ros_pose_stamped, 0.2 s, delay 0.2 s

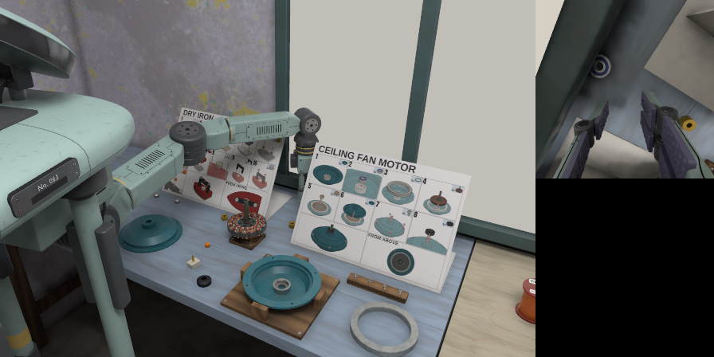R 825 -333 838, 0 0 -100, -95 -30 0, 40. Base. Camera -411 -629 1569, 84 28 -47, 31 -95 -2
pose: {position: {x: 0.8248, y: -0.3332, z: 0.8380}, orientation: {x: 0.808, y: -0.590, z: -0.001, w: 0.001}}
gripper: {position: 0.0400}
base: {forward: 0.0000, left: 0.0000, turn_left: 0.000}

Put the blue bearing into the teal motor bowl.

pose: {position: {x: 0.8306, y: -0.3433, z: 0.8303}, orientation: {x: 0.606, y: -0.796, z: 0.006, w: -0.004}}
gripper: {position: 0.0401}
